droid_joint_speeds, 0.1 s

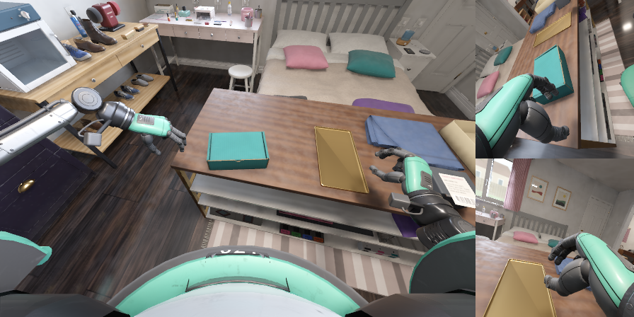R joints -56 31 32 133 -38 -13 104, 365 -423 979, 73 5 -68, 63 -44 64, 26, tips 14 26 124, 24 67 125, 6 67 125, -10 40 66, -22 39 59. L joints 36 68 -39 109 102 -65 -52, 420 221 970, 1 -6 -100, -24 97 -7, 60, tips 15 -9 124, 24 -84 125, 6 -85 125, -10 -40 66, -21 -39 60. Torso joints 327. Base. Head 0 52. Camera 96 0 1373, 58 0 -81, 0 -100 0

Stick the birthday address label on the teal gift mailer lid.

[0.06, -0.46, 0.48, -0.41, -0.15, 0.89, -0.12, 0.72, 0.000, 0.000, 0.000, 0.000, 0.000, 0.000, 0.000, 0.000, 0.000, 0.000, 0.000, 0.000, 0.000, 0.000, 0.000, 0.01, -0.02, -0.01, -0.01, -0.01, -0.01, 0.01, 0.37, 0.000, 0.000, 0.000, 0.000, 0.000, 0.000, 0.000, 0.000, 0.000, 0.000, 0.000, 0.000, 0.000, 0.000, 0.000, 0.000, 0.000, 0.000, 0.00, 0.00, 0.00]
